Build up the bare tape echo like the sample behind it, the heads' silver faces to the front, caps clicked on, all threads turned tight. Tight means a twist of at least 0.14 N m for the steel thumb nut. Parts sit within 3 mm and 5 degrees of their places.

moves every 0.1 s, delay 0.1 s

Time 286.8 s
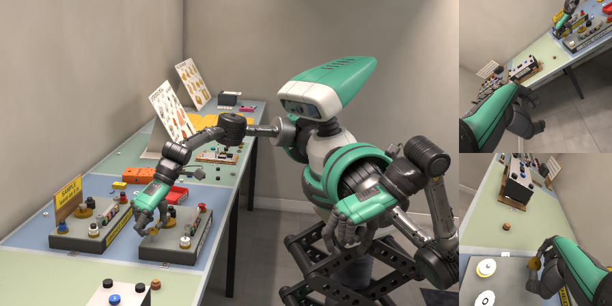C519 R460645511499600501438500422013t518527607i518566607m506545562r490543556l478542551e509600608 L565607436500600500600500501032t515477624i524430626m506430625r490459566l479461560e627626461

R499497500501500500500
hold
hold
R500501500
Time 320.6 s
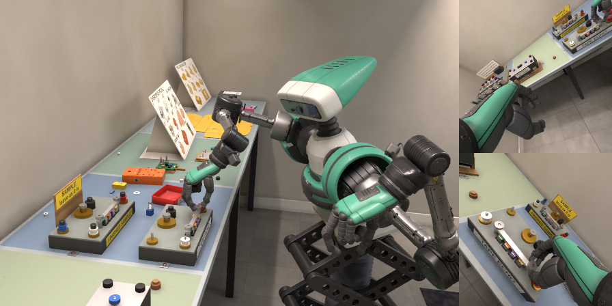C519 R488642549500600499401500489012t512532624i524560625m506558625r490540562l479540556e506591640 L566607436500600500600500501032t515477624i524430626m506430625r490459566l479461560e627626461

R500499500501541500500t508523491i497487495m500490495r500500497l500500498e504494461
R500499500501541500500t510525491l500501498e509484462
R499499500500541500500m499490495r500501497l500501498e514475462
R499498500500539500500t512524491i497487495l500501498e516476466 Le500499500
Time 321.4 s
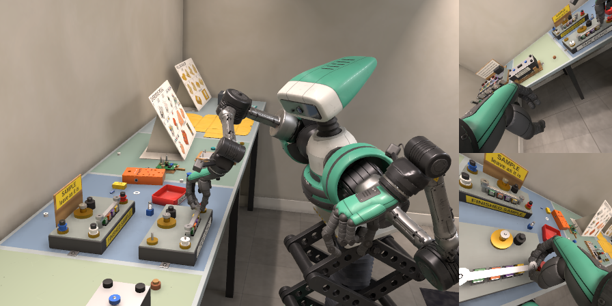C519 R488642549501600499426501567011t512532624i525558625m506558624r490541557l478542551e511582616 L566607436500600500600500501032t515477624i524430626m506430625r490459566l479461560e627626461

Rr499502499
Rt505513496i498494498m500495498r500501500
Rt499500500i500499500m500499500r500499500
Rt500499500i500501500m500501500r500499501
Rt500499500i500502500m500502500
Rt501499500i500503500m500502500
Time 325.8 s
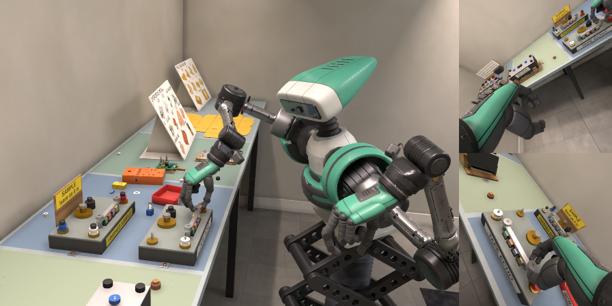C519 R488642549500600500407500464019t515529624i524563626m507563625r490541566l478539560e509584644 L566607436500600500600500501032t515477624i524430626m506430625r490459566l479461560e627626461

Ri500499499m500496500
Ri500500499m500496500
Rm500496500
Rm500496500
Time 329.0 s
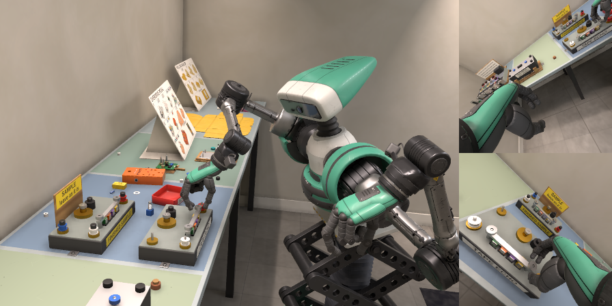C519 R489641549500600500400500496027t513526624i524568625m506568624r490541560l479539554e510579635 L566607436500600500600500501032t515477624i524430626m506430625r490459566l479461560e627626461

R500500500r500501503l500500502
Rt501501500r500500502l500500502
Rm500499500r500500502
hold
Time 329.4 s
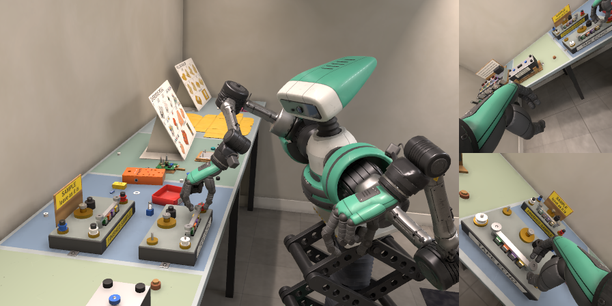C519 R489642549500600500400500491027t514526624i524568625m507568625r490540565l479539558e510579636 L566607436500600500600500501032t515477624i524430626m506430625r490459566l479461560e627626461

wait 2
Rt500504500i499496500m500495500
hold
Rt500504500i500496500m500495500
Rt500504500i500496500m500495500
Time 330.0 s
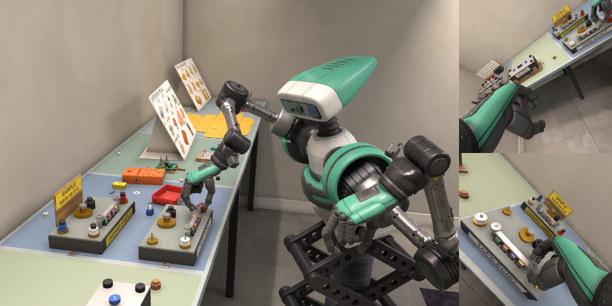C519 R489642549500600500400500491021t515529624i524565625m507564625r490540566l478539559e510579636 L565607436500600500600500501032t515477624i524430626m506430625r490459566l479461560e627626461

Ri500496500m500495500
Rt500499500i500495500m500498500
Rt501506498i499497499m499497498
Rt502519494i499492497m499492496r500500498l500500498
R501500500t503529488i498488495m499487493r500500497l501500497
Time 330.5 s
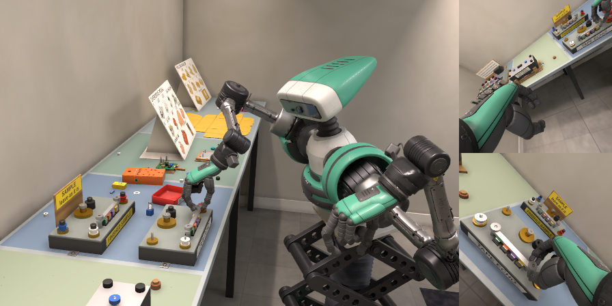C519 R488642549500600500400500491015t515531624i524562625m506560625r490540566l478539559e510579636 L565607436500600500600500501032t515477624i524430626m506430625r490459566l479461560e627626461

Rt503522492i498490496m500490496
R500500500500505500500t503522492i498489496m500490496r500500497l501501497
R499499500500515500500r500500497
R499500500500525499500l500500498
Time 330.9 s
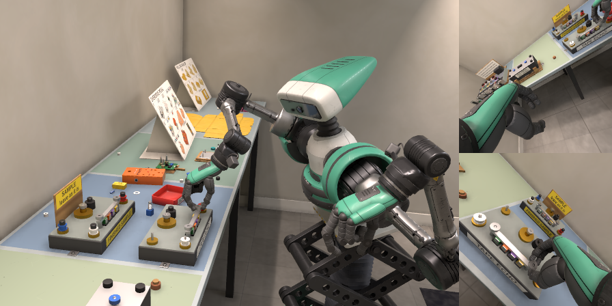C519 R489642549500600500400500495012t514533624i524561625m507559625r490540562l479540556e510579636 L566607436500600500600500501032t515477624i524430626m506430625r490459566l479461560e627626461

R499500500500531499500r500500497l500500498e503498473
R499500500500526500500t505524491m499488495l500500498
R499499500500514501500t508527489i497488496m498486494r500501497l500501498
Rt510530487i497487495m498484492l500501498
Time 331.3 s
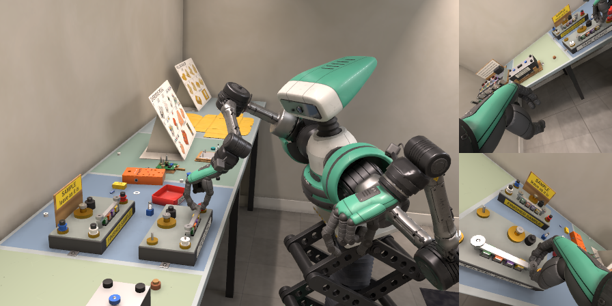C519 R488642549500600500405500530012t510533623i524559624m507560625r490540559l479540553e511579627 L566607436500600500600500501032t515477624i524430626m506430625r490459566l479461560e627626461

Rt511531486r500501498
Rt512531486r500501499l500501499
R499499500500503500500i497486495m500488494l500501499
R498500500500518499500
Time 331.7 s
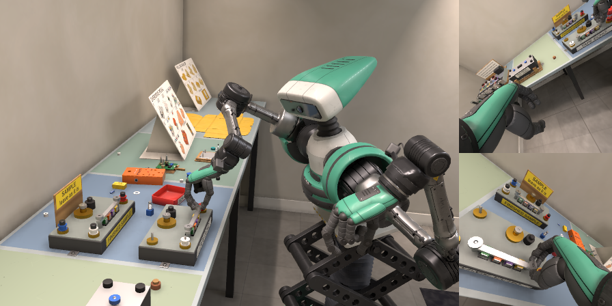C519 R489642549500600500405500531010t511534623i524560625m505557624r490541557l478541551e511579626 L566607436500600500600500501032t515477624i524430626m506430625r490459566l479461560e627626461

R498500500500531499500t511531486i497485494r499501499
R499500499500526500500e504502479
Rt514531486
hold
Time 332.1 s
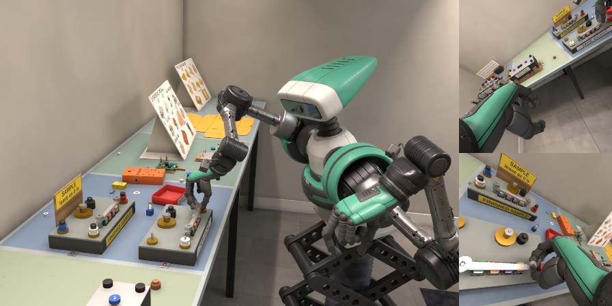C519 R488642549500600500419500559009t507534623i524559625m506557624r490542556l478542551e511580619 L566607436500600500600500501032t515477624i524430626m506430625r490459566l479461560e627626461

Rt517531486r500501500
hold
R499499500t510516495i498493497m500494497
R499498500t499500500i500499500m500499500r500499500
R499498500500501500500t500499500i500501500m500501500r500499500
Rt500499500i500502500m500501500
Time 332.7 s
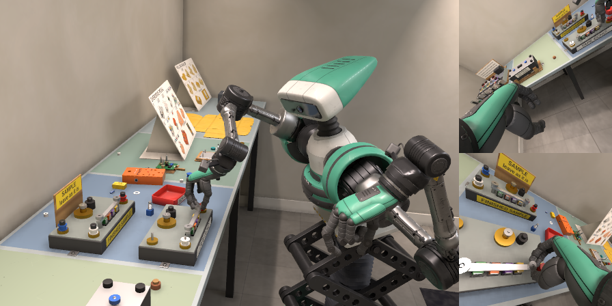C519 R488642549500600500419500559010t507533623i524560625m506557624r490543556l478542551e512580619 L566607436500600500600500501032t515477624i524430626m506430625r490459566l479461560e627626461

Rt501499500i500502500m500502500
Rt501499500i500503500m500503500
R499496502500499500500t504492500i500509500m500511500r500499502l500499503
R499489506500498500500t508489500i500510500m500512500r500498506
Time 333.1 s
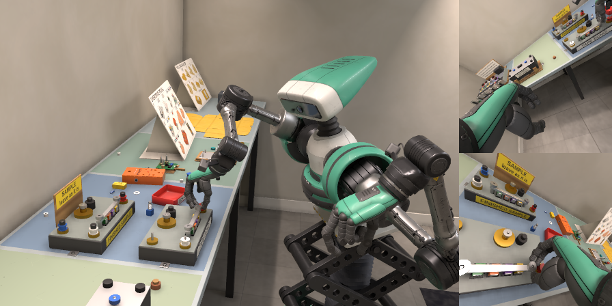C519 R488641549500600500420500559016t507530623i524563625m506560624r490542556l478542551e512579618 L566607436500600500600500501032t515477624i524430626m506430625r490459566l479461560e627626461

R498485515500496500500t509489501m500510501l501498506
R497486525500494500500t505495501l501499503
R494490538500490500500t502500501r500500502l500500503
R492494549500486499500r500500502l500500502e500494562
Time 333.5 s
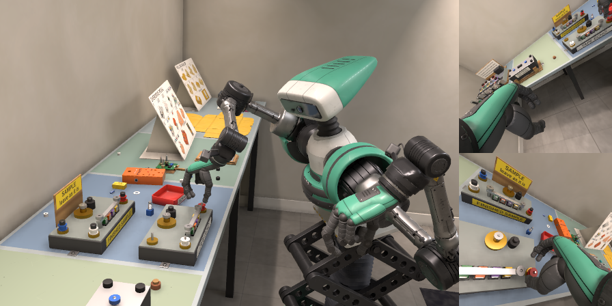C519 R487636556500600500416500554038t515519624i524572625m506572625r490540562l478540556e512577625 L566607436500600500600500501032t515477624i524430626m506430625r490459566l479461560e627626461

R490497560500481499500t500502500r500500502e505499575
R489499567500478500500r500500502e513506588
R489500572500475500500r500500502l501500501e523516594
R489500575500472500500r500500502e537524596
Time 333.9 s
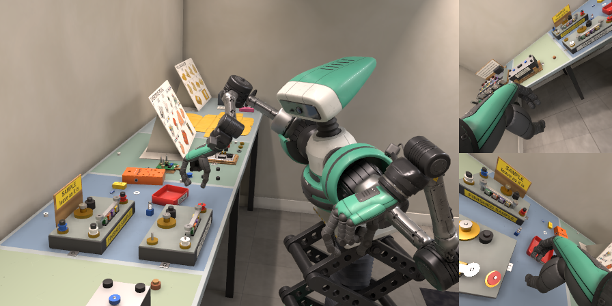C519 R483635580500600499404500529036t515521624i524572625m506572625r490540564l478540558e514577654 L565607436500600500600500501032t515477624i524430626m506430625r490459566l479461560e627627461

R488500576501471500500l500500501
R488500576500470500500l500499501
R488501576500471500500
R488501577500471500500
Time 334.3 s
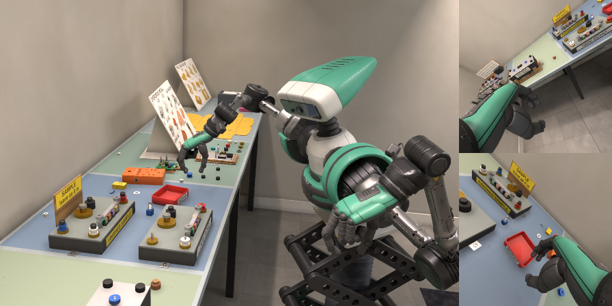C519 R479635610500600499401500489036t515521624i524572625m506572625r490540566l478539559e533590690 L566607436500600500600500501032t515477624i524430626m506430625r490459566l479461560e627626461

R488503575501473500500
R488507572501475500500
R490514564501478500500
R491520553500482500500
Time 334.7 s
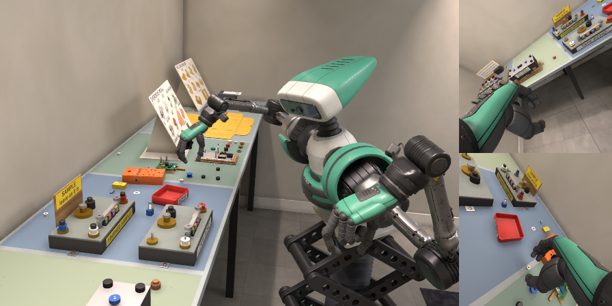C519 R475637639500600499411500455036t515521624i524572625m506572625r490540566l478539559e557607705 L566607436500600500600500501032t515477624i524430626m506430625r490459566l479461560e627626461

R494524538500487500500
R497524523501492500500e511510501
R499519511501496501500
R499512504
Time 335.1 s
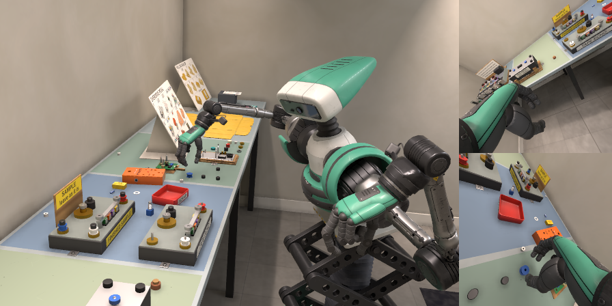C519 R473646653501600499419500441036t515521624i524572625m506572625r490540566l478539559e565612707 L566607436500600500600500501032t515477624i524430626m506430625r490459566l479461560e627627461

R499506501
R500502500
hold
hold
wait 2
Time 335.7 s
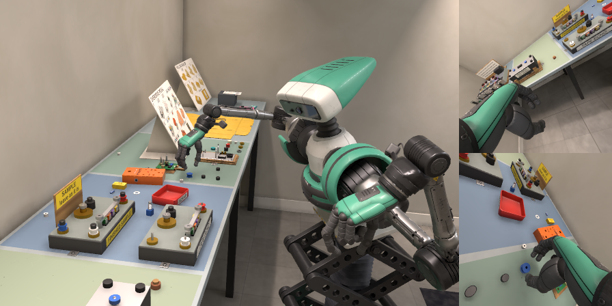C519 R473649653500600500419500441036t515521624i524572625m506572625r490540566l478539559e566613707 L566607436500600500600500501032t515477624i524430626m506430625r490459566l479461560e627627461

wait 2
R500506500
R500512500
R500518500
R500519500
R500517500
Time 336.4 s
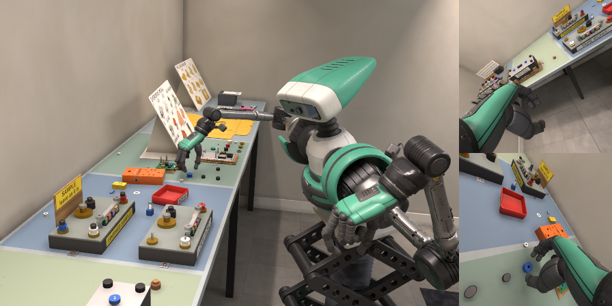C519 R473653653500600500419500441036t515521624i524572625m506572625r490540566l478539559e566613707 L566607436500600500600500501032t515477624i524430626m506430625r490459566l479461560e627627461

R500513500
R500507500
hold
hold
